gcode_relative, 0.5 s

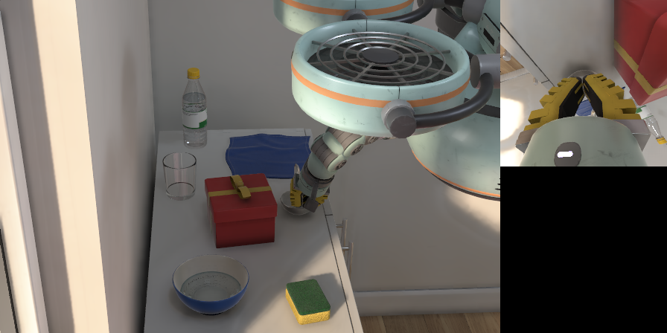R 338 288 68, 40 22 -89, 0 97 24, 0. Camera -1223 508 1084, 86 -6 -51, -6 -100 1

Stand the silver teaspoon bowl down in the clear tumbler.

G91 G1 X-1.1 Y-0.6 Z17.8 A0.0 B0.0 C0.0 S0.1
